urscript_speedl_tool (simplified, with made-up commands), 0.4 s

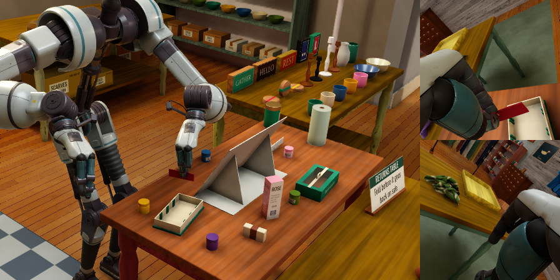R -301 785 1241, 8 94 -33, 49 -33 -81, 30, tips 21 23 153, 22 93 155, 8 54 93. L -30 859 1500, 3 99 -13, 12 12 99, 0, tips 22 -50 153, 25 -66 155, 9 -56 78. Base. Camera 1039, 3 44 90, 100 -6 0

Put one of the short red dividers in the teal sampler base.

right: speedl(in_tool([0.000, 0.000, 0.000, 0.00, 0.00, 0.00]), a=5)
right: rq_move(190)
right: set_thumb([0.000, 0.000, 0.000])
right: set_index([0.000, 0.000, 0.000])
right: set_middle([0.000, 0.000, 0.000])
left: speedl(in_tool([0.031, -0.101, 0.112, -0.11, 0.11, 0.19]), a=5)
left: rq_move(254)
left: set_thumb([0.003, -0.001, 0.000])
left: set_index([0.000, 0.000, 0.000])
left: set_middle([0.000, 0.000, 0.000])
set_base([0.000, 0.000, 0.000])
